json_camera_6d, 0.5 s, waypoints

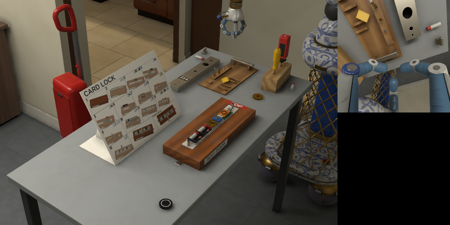R 312 -368 2285, 1 83 56, -1 -56 83, 28, tips 0 -22 133, 19 11 133, -19 11 132. Base. Camera 1151, 0 -83 -56
{"arm": {"position": [0.312, -0.368, 2.285], "rotation": [-1.000, 0.013, -0.009, -0.015, -0.561, 0.828], "gripper": 0.028, "thumb": [0.000, -0.022, 0.133], "index": [0.019, 0.011, 0.133], "middle": [-0.019, 0.011, 0.132]}, "base": [0.000, 0.000, 0.000]}

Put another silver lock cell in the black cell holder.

{"arm": {"position": [0.173, -0.319, 2.417], "rotation": [-0.809, -0.332, 0.484, 0.587, -0.455, 0.669], "gripper": 0.028, "thumb": [0.000, -0.022, 0.133], "index": [0.019, 0.011, 0.132], "middle": [-0.019, 0.012, 0.132]}, "base": [0.000, 0.000, 0.000]}
